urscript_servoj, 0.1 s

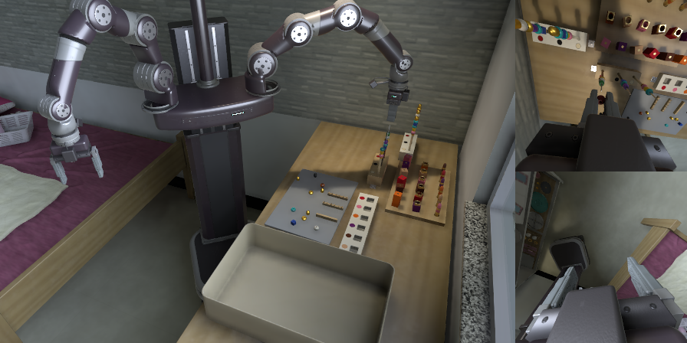R joints 46 8 41 93 0 38 -46, 308 -445 301, 0 0 -100, 0 -100 0, 94. L joints 76 51 12 72 0 45 -26, 181 671 234, 0 0 -100, 77 -64 0, 15. Torso joints 820. Base. Camera 1321 -139 951, -79 18 -59, 26 97 -4
servoj([0.8040, 0.1418, 0.7170, 1.6277, -0.0004, 0.6563, -0.8038]) # right
rq_move(0) # right
servoj([1.3259, 0.8914, 0.2023, 1.2623, 0.0006, 0.7838, -0.4476]) # left
rq_move(214) # left
set_torso([0.820])
set_base([0.000, 0.000, 0.0000])

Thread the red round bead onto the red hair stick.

servoj([1.3255, 0.9169, 0.2109, 1.2514, 0.0008, 0.7613, -0.4473]) # left
rq_move(255) # left
set_base([0.000, 0.000, -0.0003])
